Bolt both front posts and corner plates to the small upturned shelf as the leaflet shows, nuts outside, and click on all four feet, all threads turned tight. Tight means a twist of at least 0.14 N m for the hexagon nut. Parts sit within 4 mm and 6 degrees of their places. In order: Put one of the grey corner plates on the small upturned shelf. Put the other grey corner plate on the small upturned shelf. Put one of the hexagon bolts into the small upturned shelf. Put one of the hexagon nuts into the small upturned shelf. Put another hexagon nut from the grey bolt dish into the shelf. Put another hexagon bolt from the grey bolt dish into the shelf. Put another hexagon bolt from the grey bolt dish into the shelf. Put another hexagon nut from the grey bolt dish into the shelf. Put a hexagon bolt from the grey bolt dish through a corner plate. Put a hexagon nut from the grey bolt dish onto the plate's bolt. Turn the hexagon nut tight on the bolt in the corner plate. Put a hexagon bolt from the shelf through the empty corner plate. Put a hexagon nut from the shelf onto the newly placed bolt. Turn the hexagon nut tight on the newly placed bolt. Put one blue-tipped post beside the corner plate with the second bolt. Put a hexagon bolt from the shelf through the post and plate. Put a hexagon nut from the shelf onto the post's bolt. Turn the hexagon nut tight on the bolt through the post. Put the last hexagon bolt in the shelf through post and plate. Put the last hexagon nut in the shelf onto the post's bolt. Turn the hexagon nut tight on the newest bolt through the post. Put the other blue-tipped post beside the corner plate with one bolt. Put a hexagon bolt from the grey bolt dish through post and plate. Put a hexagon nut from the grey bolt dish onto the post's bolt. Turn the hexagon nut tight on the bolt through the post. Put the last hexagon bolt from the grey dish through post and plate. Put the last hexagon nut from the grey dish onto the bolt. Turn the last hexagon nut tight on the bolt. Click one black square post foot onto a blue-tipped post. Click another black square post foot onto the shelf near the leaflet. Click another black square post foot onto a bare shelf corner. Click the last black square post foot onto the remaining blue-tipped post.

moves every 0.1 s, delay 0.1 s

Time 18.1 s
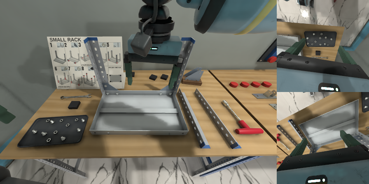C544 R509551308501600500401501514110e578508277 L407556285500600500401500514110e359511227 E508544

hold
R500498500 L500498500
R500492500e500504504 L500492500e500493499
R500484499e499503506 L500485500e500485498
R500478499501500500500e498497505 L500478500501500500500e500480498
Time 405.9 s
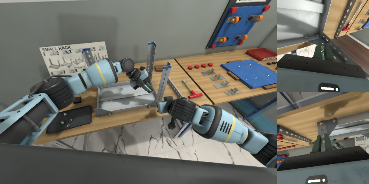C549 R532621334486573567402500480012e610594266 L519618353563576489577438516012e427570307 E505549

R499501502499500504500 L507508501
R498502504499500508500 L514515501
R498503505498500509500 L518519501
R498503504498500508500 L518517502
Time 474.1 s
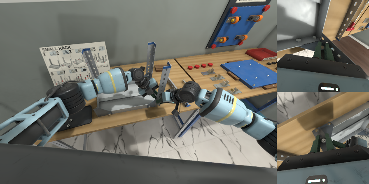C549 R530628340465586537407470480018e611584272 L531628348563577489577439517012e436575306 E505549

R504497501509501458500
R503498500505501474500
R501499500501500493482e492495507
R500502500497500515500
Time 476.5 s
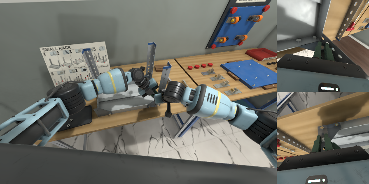C549 R531628341483589541403491480012e607582277 L531629348564576489577438517012e437575306 E505549

R496499497490501543500
R498499498494501527500
R499499499498501510510
R500501498502500489506
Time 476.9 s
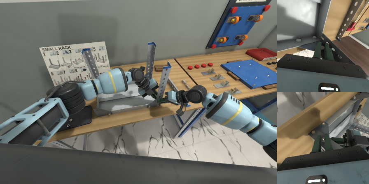C549 R530627341434568531426435484012e616588263 L531628347563577489577439517012e436575306 E505549

R501503499505500470500
R502502501509500456500
R504501502511500448500
R504499502511500449500
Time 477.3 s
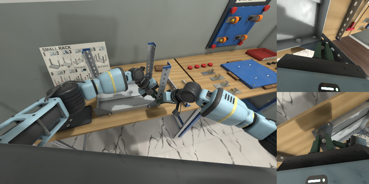C549 R530628340462585537408467481018e612584272 L531628348563577489577439517012e436575306 E505549

R503498502509501455500e453486537
R502498501506501471500
R501498500502500488500
hold
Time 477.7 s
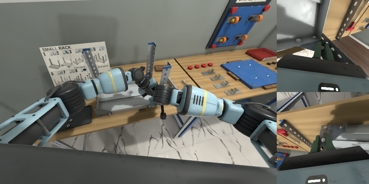C549 R532627341517586549406529481018e595578286 L531628347564576489577438517012e437575306 E505549

hold
hold
hold
R499501500500500502482
R499501500498500512500
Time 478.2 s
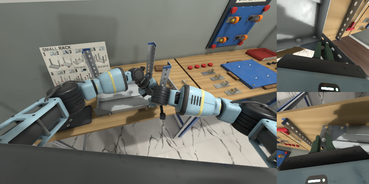C549 R532627341519585548407531481018e594578287 L531628348563576489577438517012e436575306 E505549

R499501500495500524500
R498502499493500533500
R498501499493500535500
R498501499495500523500
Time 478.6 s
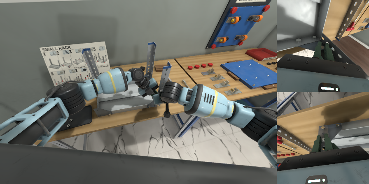C549 R531627341491590543402500480012e604581280 L531628348564576489577438517012e436575306 E505549

R499500500
hold
R500501500500500500500
R500501500
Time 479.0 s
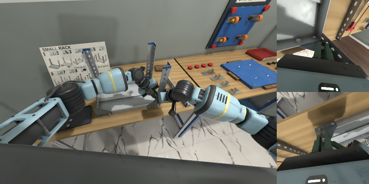C549 R531627341473588539404480480012e609583275 L531628348563577489577438517012e437575306 E505549

hold
R500501500499500502500e502497500
R499501499497500512500
R498501499495500524500
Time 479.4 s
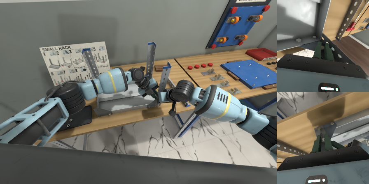C549 R531627341470587539405476480012e610583275 L531628348563577489577438517012e437575306 E505549

R497501498493500533500
R497500499493500534500
R499500499495500522500
hold
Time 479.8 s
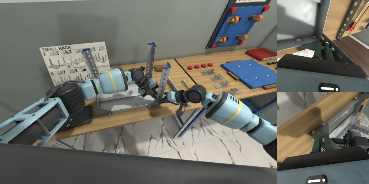C549 R530627341434568531426435484012e616587265 L531628348563577489577439517012e436575306 E505549

hold
hold
R500502499503500484510
R501503499506500466506
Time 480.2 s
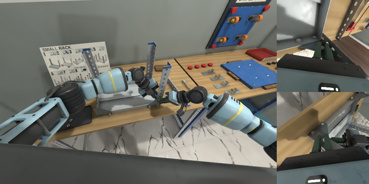C549 R530627341434568531426435484012e617588264 L531628348563577489577439517012e437575306 E505549

R502504500509500453500
R504500503511500448500
R504498503511500450500
R504497502510500457500e454486535
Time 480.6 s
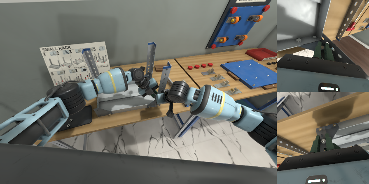C549 R531628340490590543402499479018e607582277 L531628348563577489577439517012e437575306 E505549

R503497501506500474500
hold
hold
hold
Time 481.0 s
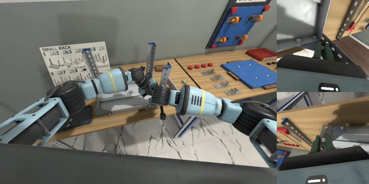C549 R532628341518585549407531481018e595578287 L531628348563577489577439517012e437574306 E505549

hold
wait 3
R499500500500500501482
R499501500497500512500
R499501499495500524500
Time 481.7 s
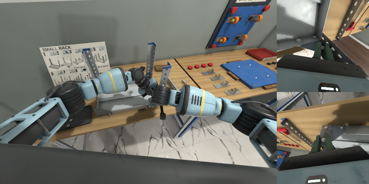C549 R532627341516586548406529481013e595578287 L531628348563577489577439517012e437575306 E505549

R498502499493500533500
R498502499492500535500
R499501499495501523500
R500501500
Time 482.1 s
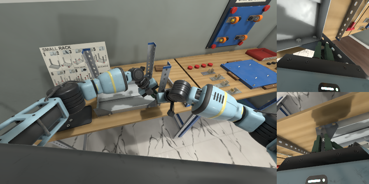C549 R531627341475588540404482480012e608582277 L531628348563577489577439517012e436575306 E505549

hold
hold
R499501499497500513500e511501490
R498501499494500526500
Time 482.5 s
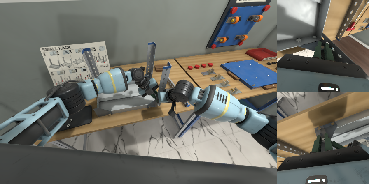C549 R531627341472588539404479480012e610582275 L531628348563577489577439517012e437574306 E505549

R497500498492500535500
R498499498492500535500
R499498499495501523500
hold
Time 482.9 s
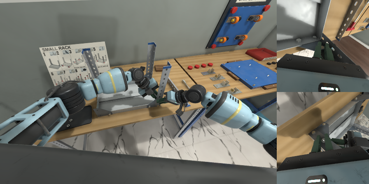C549 R530627340434568531426435484014e616586265 L531628347563577489577439517012e436574306 E505549

hold
hold
R501500500500500500510 L500499501500500500510
R501500500500500500505 L500499501500500500506
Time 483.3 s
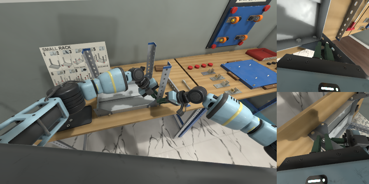C549 R530627340432567531427433485016e617588264 L531628347563577489577439517012e437574306 E505549

L500500500
R500500500
R503498497 L497495502
R508494491 L489487506
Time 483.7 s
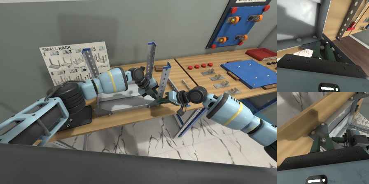C549 R530627340432567531427433485018e617588264 L531628347563577489577439517018e437574306 E505549

R509489486 L481478509
R505487485 L476474510
R498489483 L470471507502499503500
R489495477 L463469500506498508500
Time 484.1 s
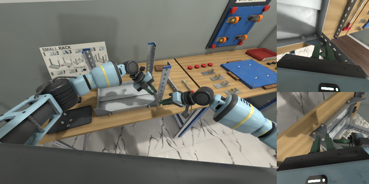C549 R533622335432567531427433485018e621585260 L522618352563577489577439517018e431571307 E505549

R486499479 L456471493508498512500e458467500
R492500489 L450475489507498513500e456468496
R498500498 L446480488506498512500e455474490
L444485487506498510500e454480485
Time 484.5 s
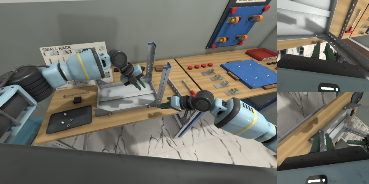C549 R529622328432567531427433485018e623586258 L503606349550587501586451514018e413558307 E505549

L443486487506498509500e455481482
L442489486505498509500
L442489486504498510500
L442489487504498509500
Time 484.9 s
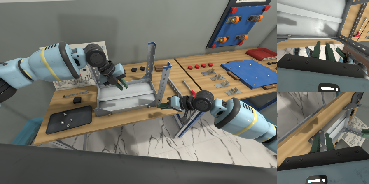C549 R529622328432567531427433485018e623586258 L478600343538592510591461513018e394551299 E505549

L442491487504499509500
L442492487504499509500e465489468
L442491487505498509500e466489465
L442492486505498509500e468492462
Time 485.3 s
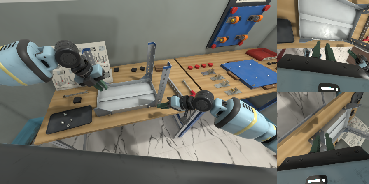C549 R529622328432567531427433485018e623586258 L453596337525595517595473513018e377546287 E505549

L442493486504498509500
L441491487505498509500
L441492486505498509500
L442491487505498510500
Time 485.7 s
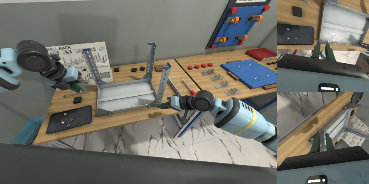C549 R529622328432567531427433485018e623586258 L428593332512596525598484514018e364544270 E505549

L444490487505498511500
L446490488505498512500
L460492491505498509500
L481496496502499505500
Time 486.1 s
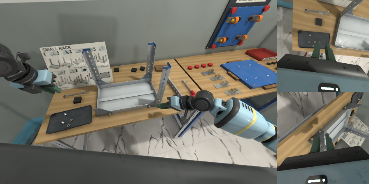C549 R529622328432567531427433485018e623586258 L404589326497594533599498516018e357544252 E505549

hold
hold
R500500500
B499500504
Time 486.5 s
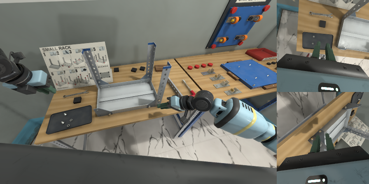C549 R529622328432567531427433485018e623586258 L402588326494594533599500517018e355544249 E505549

B496501514
B491503529
B487505545
B483506557
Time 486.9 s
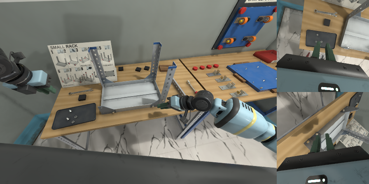C549 R529622328432567530427433485018e623586256 L402588325494594533599501517018e356544252 E505549

L499500499 B480507565
B479507570
B479506572
B479506570
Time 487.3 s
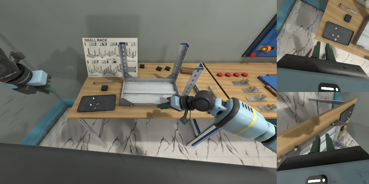C549 R529622328432567531427433485018e624586256 L402588326494594534599500517018e357544254 E505549

B481506563
B484505553
B488504541
B493503527
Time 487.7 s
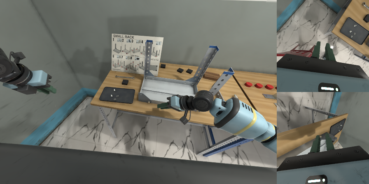C549 R529622328432567531427433485018e624586257 L402588326494594534599500517018e357544252 E505549

hold
hold
hold
hold
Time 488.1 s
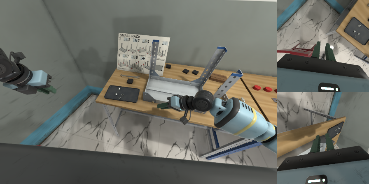C549 R529622328432567531427433485018e623586258 L402588326494594533599500517018e356544249 E505549

hold
hold
hold
hold
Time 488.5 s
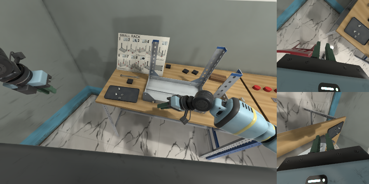C549 R529622328432567531427433485018e623586258 L402588326494594533599500517018e356544249 E505549

E492500
E469500
E436500
E405500
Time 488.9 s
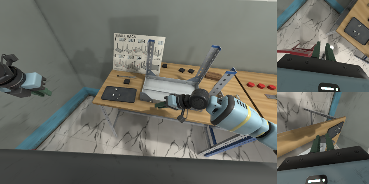C549 R522622330430567526428433480018e621586266 L396588319492594533597500523018e355544240 E501549

E386500
E384500
E402500
E435500
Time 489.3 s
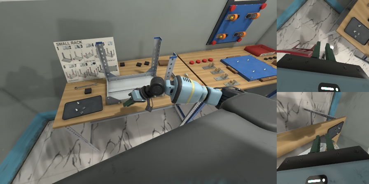C549 R475622329426567492445433450018e591586316 L367588263478594526577500564018e365544174 E474549

hold
hold
hold
hold
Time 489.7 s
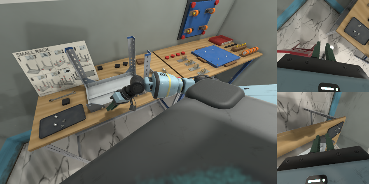C549 R459622324428567480454433442018e576586330 L363588241474594522565500576018e377544152 E465549

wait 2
R519490509501501492507
R539480519502502485500
R550480524502503485500
R553488524501502487500
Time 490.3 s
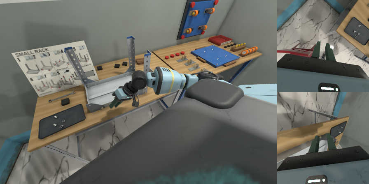C549 R467618328436574482446439441025e580580332 L363588241474594522565500576018e377544152 E465549

R553492524501502488500
R552494524502502489500
R551497524502501490500
R549499523501501491500
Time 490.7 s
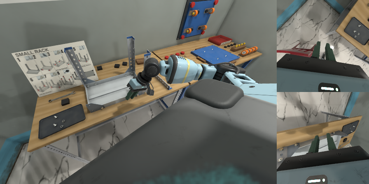C549 R489614338449585486434451442025e593570330 L363588240474594522565500576018e377544152 E465549

R548501522501502492500
R548502522501502492500
R549503522501501491500
R549504523502501491500
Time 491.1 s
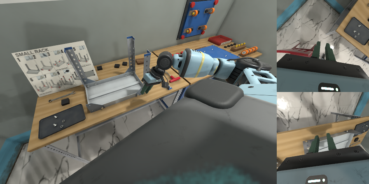C549 R510614348460591489428461443025e605562325 L363588240474594522565500576018e377544152 E465549

R551505524502502491500
R552507525502502491500
R553509524502502490500
R552511524502502489500
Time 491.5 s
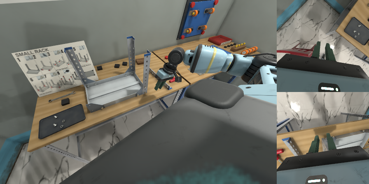C549 R532617358472596492422472444025e612556320 L363588240474594522565500576018e377544152 E465549

R552514524502502488500
R550518523503503488500
R544521520504503487500
R535522516504503487500
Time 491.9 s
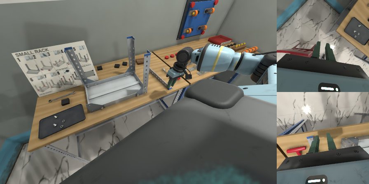C549 R554623368488599496417488446025e616553317 L363588240474594522565500576018e377544152 E465549

R520515509502502492500
R506505503501501497500
R500500500
hold
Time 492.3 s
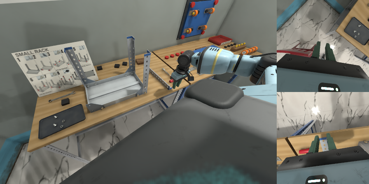C549 R564629372500600500414499449025e615554318 L363588240474594522565500576018e377544152 E465549

hold
hold
R491493512500501500500e491505508
R482489523500502500500e481510516
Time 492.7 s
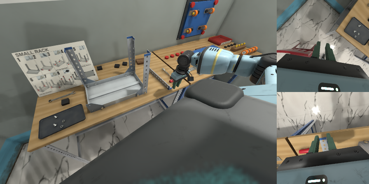C549 R564629373500600500414500449025e615554318 L363588241474594522565500576018e377544152 E465549

R479497526
R483509522500501500500
R491509513500501500500
R497503504
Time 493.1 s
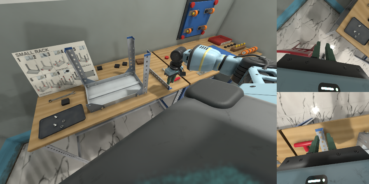C549 R556629383500600499413499451025e607560324 L363588241474594522565500576018e377544152 E465549

R500500500
hold
R500502500
R498510502
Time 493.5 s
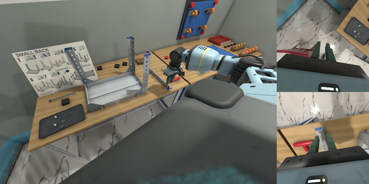C549 R555629383500600500413500451025e605561325 L363588241474594522565500576018e377544152 E465549

R497519503
R497522502500500499500
R498519501
R499518500
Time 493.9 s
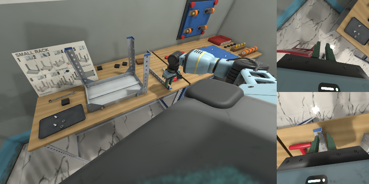C549 R554637384500600500413500451025e603564326 L363588241474594522565500576018e377544152 E465549

R501516500
R500510500
R500503500
hold
